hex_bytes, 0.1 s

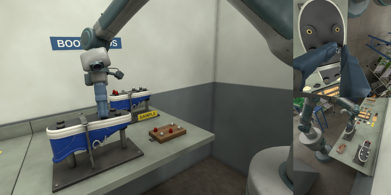R -155 164 466, 6 95 -32, 20 -32 -93, 15. Camera 353, -2 25 97, 100 7 0

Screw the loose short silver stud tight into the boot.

7F37FE800802716AB1E64
